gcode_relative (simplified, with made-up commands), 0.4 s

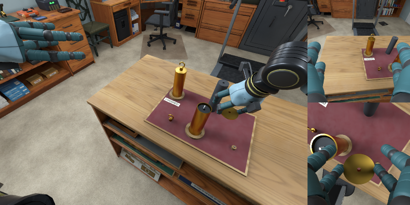R 477 -172 207, 34 7 -94, 19 -98 0, 67, tips 19 -42 131, 19 41 131, -19 32 132, -19 -33 132. L 403 286 421, 84 -47 -29, -47 -88 7, 112, tips 19 66 131, 19 -66 131, -19 -66 131, -19 66 131. Camera 130 16 563, 66 13 -74, 20 -98 0

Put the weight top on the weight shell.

T1 G91 G1 X18.0 Y57.8 Z13.4 A0.1 B-0.4 C3.1 S66.3
T2 G91 G1 X-0.2 Y0.6 Z-0.1
